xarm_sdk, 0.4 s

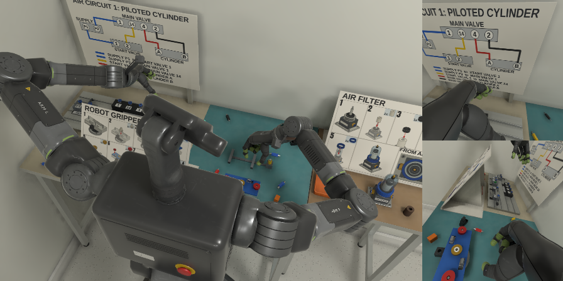R 417 -115 132, -25 9 -96, 33 94 0, 21, tips 15 23 124, 15 74 125, 6 43 74, -10 40 66, -21 39 60. L 532 302 270, 29 -51 -81, -86 -50 0, 96, tips 15 12 123, 21 -106 124, 4 -106 125, -13 -107 122, -28 -104 102. Base. Camera -355 -198 1159, 61 19 -77, 30 -95 0
right.set_servo_cartesian([416.6, -115.1, 131.6, 179.8, -15.7, 160.8])
right.set_gripper_position(185)
right.move_thumb(15.2, 22.6, 124.4)
right.move_index(15.3, 73.6, 125.5)
right.move_middle(6.0, 43.3, 74.3)
right.move_ring(-9.8, 40.3, 66.0)
right.move_little(-21.4, 38.8, 59.6)
left.set_servo_cartesian([531.9, 302.3, 270.5, 179.9, -35.9, -59.8])
left.set_gripper_position(850)
left.move_thumb(15.0, 12.0, 123.1)
left.move_index(21.1, -105.7, 124.2)
left.move_middle(4.0, -106.2, 125.3)
left.move_ring(-12.5, -106.9, 121.5)
left.move_little(-28.1, -104.4, 102.2)
base.move(0.0, 0.0, 0.0)

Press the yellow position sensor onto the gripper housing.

right.set_servo_cartesian([482.5, -184.2, 106.3, 179.6, -29.2, 137.2])
right.set_gripper_position(138)
right.move_thumb(15.3, 26.5, 124.2)
right.move_index(15.4, 66.2, 125.3)
right.move_middle(6.0, 44.3, 74.2)
right.move_ring(-9.8, 40.3, 66.9)
right.move_little(-20.4, 38.8, 59.6)
left.set_servo_cartesian([531.9, 302.3, 270.4, 180.0, -35.8, -59.9])
base.move(-0.1, 0.0, 0.0)
